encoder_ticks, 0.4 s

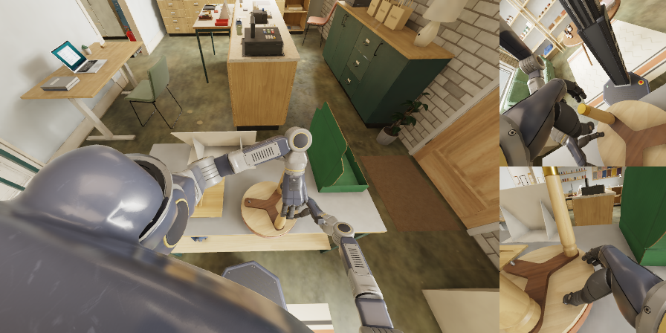R joints 32 19 -63 54 96 -36 -45, 480 29 73, -18 69 -70, 91 38 14, 86, tips 25 -3 125, 21 98 126, 4 98 125, -13 100 122, -28 99 105. L joints 25 48 -64 87 82 -111 -92, 374 60 277, 0 0 -100, 86 51 0, 52, tips 15 -14 124, 24 -80 125, 6 -81 125, -10 -40 66, -22 -39 59. Torso joints 777. Base. Head 32 54. Camera 119 38 829, 49 31 -82, 53 -85 -1
2413,2263,1332,2662,3142,1634,1539,86,25,-3,125,21,98,126,4,98,125,-13,100,122,-28,99,105,2329,2590,1318,3041,2983,780,1006,52,15,-14,124,24,-80,125,6,-81,125,-10,-40,66,-22,-39,59,777,0,0,2048,2411,2661

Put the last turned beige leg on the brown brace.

2409,2255,1337,2656,3152,1638,1510,86,15,-4,125,21,97,126,4,98,125,-12,98,122,-28,99,105,2618,2644,1170,3167,3080,858,1072,52,15,-14,124,24,-80,125,6,-81,125,-10,-40,66,-22,-40,59,777,0,0,2048,2410,2661
